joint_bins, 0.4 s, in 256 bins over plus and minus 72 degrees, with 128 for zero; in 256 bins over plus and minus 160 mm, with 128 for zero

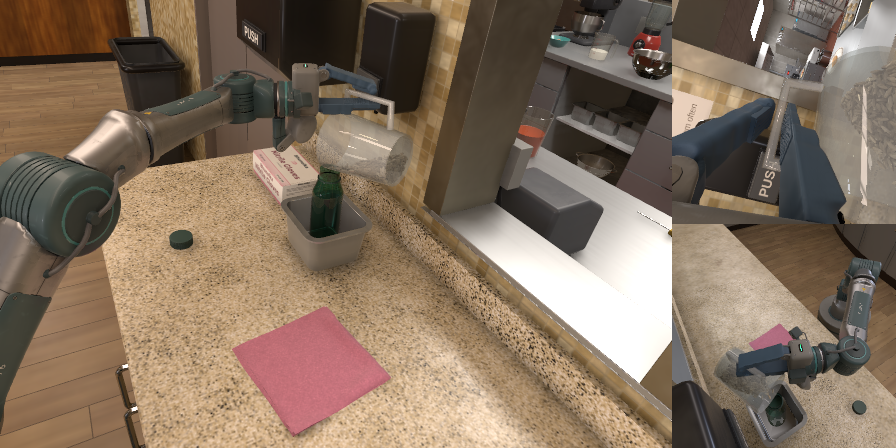R joints -38 39 54 -95 61 4, 785 310 373, 92 -40 4, 3 -4 -100, 13. Torso joints 19. Camera 304 -372 668, 44 69 -57, 87 -48 9

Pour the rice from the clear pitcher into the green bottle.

128 136 108 143 131 102 0 128
